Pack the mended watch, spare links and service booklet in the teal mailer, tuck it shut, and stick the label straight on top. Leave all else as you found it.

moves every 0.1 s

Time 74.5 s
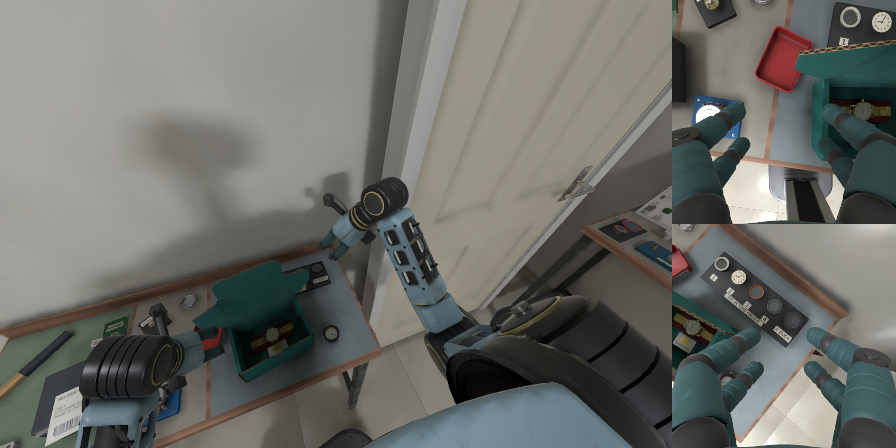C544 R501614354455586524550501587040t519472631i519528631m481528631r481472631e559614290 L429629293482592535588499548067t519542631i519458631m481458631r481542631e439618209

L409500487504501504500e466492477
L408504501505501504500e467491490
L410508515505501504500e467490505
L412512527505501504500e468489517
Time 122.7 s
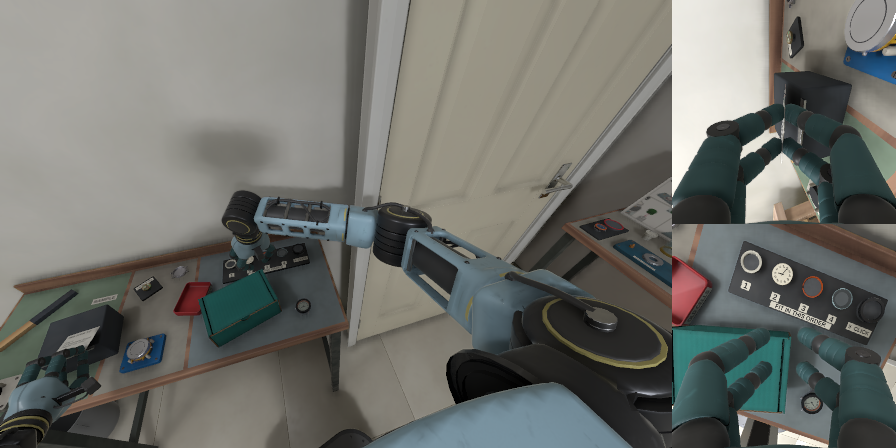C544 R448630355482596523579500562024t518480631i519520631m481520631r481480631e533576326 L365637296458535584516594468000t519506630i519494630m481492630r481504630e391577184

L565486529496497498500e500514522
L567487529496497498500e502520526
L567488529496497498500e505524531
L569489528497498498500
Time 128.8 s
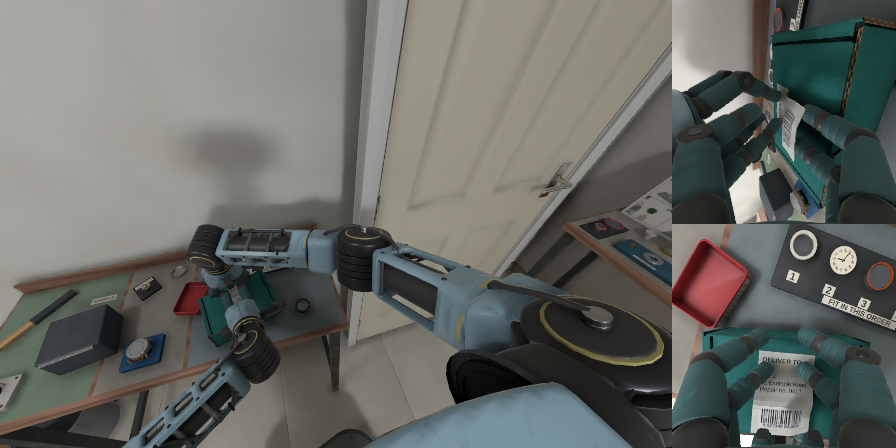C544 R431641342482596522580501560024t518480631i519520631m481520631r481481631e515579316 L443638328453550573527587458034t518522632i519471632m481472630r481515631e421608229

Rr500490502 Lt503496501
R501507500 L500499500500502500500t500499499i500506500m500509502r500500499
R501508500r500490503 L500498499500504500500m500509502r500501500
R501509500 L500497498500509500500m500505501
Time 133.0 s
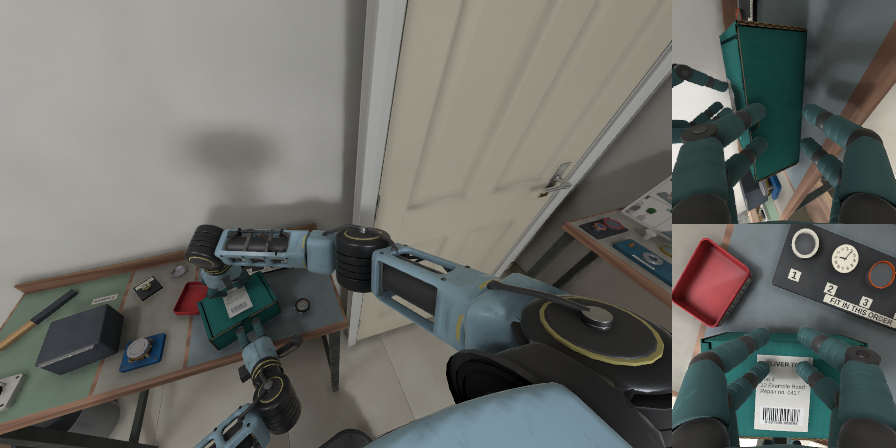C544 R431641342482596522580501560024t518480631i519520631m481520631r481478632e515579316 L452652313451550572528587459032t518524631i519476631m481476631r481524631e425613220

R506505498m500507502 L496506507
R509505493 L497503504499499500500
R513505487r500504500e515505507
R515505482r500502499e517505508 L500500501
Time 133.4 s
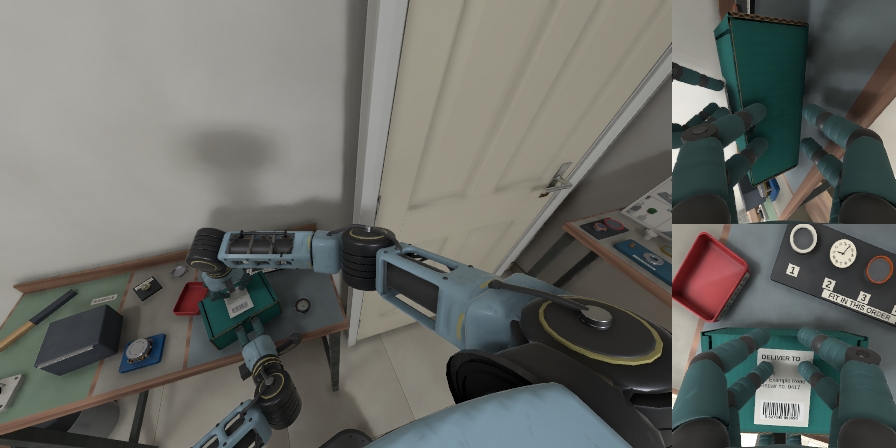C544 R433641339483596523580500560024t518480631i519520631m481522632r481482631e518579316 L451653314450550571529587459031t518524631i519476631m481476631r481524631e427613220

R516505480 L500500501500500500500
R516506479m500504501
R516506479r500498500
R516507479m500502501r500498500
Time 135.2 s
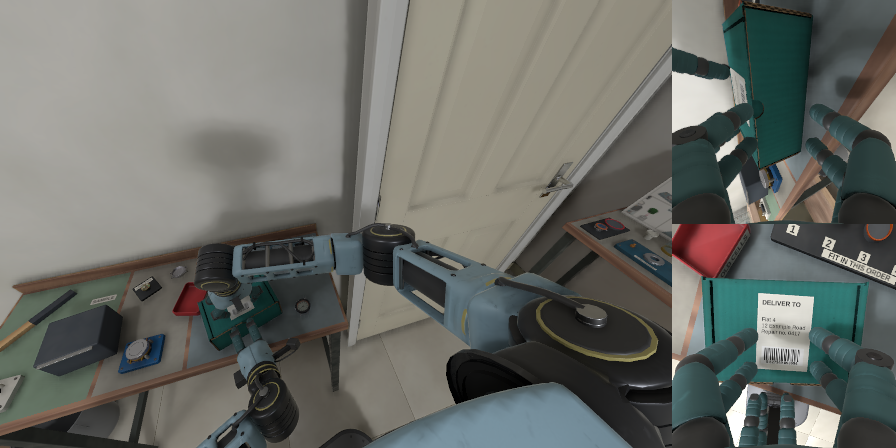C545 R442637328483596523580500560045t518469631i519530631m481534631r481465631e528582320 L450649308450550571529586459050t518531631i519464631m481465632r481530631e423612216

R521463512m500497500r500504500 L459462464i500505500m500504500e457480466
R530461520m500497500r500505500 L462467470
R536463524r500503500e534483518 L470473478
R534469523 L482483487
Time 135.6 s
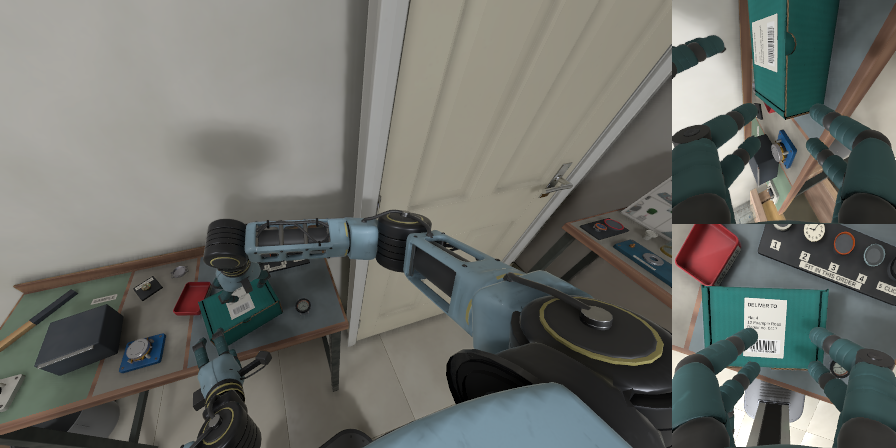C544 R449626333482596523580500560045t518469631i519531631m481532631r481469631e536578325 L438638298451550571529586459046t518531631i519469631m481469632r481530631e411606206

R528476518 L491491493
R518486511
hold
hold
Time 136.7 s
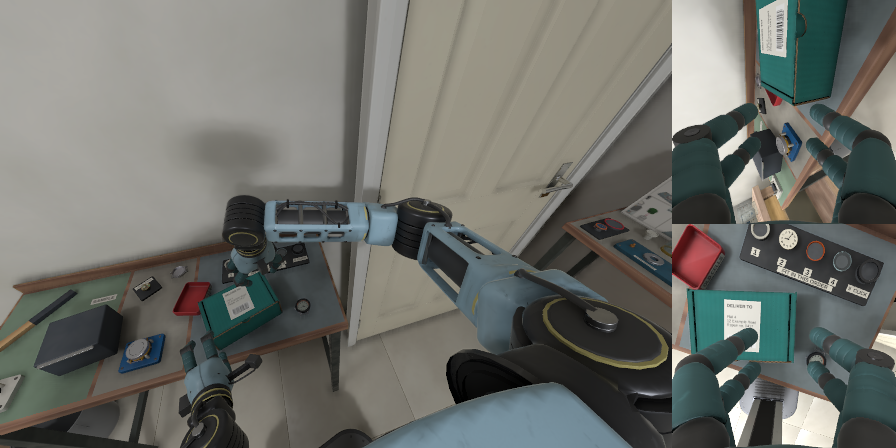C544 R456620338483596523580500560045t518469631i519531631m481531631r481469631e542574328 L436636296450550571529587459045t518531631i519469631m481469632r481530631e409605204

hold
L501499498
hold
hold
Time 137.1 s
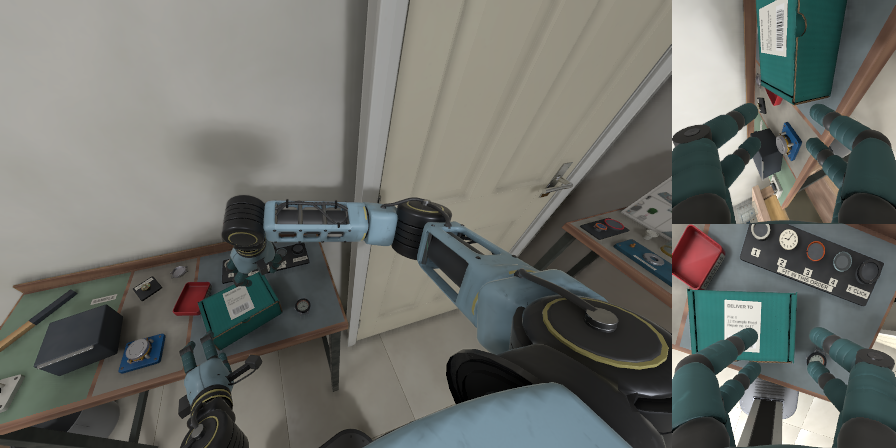C544 R456620338483596523580500560045t518469631i519531631m481531631r481469631e542574328 L436636296450550571529587459045t518531631i519469631m481469632r481530631e409605204

hold
hold
hold
hold
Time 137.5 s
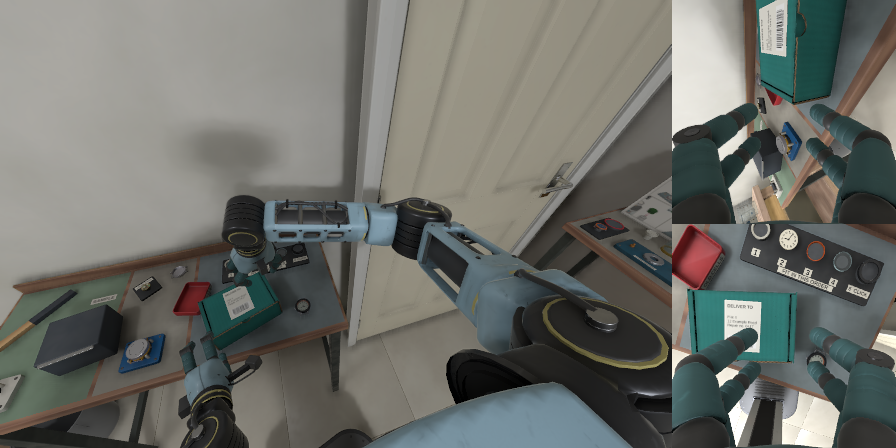C544 R456620338483596523580500560045t518469631i519531631m481531631r481469631e542574328 L436636296450550571529587459045t518531631i519469631m481469632r481530631e409605204

done
